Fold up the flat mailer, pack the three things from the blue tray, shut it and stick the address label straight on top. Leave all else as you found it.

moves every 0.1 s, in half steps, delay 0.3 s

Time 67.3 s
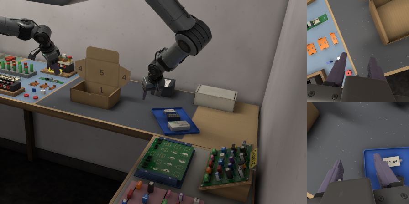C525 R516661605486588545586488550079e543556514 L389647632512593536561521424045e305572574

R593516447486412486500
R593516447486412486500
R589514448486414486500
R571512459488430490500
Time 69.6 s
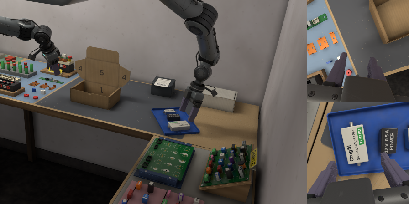C525 R551672580478597493469500595083e546553537 L389648632512593536561522424045e305572574

R496524499500500498460
R498510500500500500460
R500502502500500500460
R500502500500500500490
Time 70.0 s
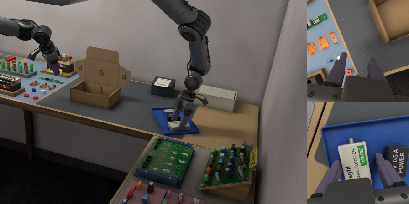C525 R544682579479597493468500595058e541558539 L389648632512593536561522424045e305572574

R500502500500500500490
R500502500500500500490
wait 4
R500474500
R498442500500502500500
R500414502500512500500
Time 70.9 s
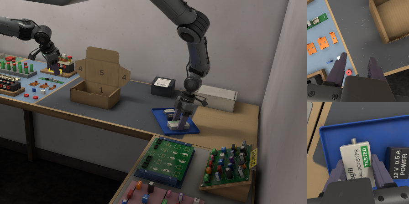C525 R544682579479597493468500595053e541558539 L389648632512593536561522424045e305572574

R489404508500528502500
R463416520500554502500
R439438536500576502500
R418464545500586502500
